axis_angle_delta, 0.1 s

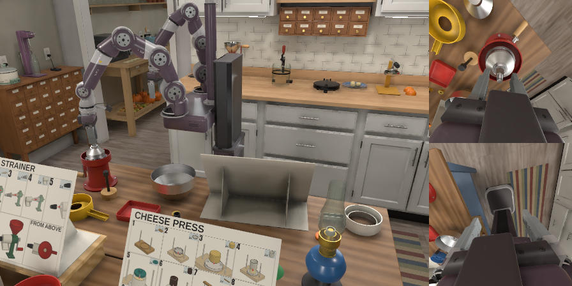R 282 -36 1107, 0 0 -100, 0 -100 0, 94. L 369 421 1011, 0 -1 -100, 50 -87 0, 47. Base. Camera -608 1532 1588, 31 -86 -40, -94 -33 -1

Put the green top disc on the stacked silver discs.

left position: 0.0 0.2 3.6; rotation: -0.64 0.76 -0.13 0.1
base: 0.0 0.0 0.0
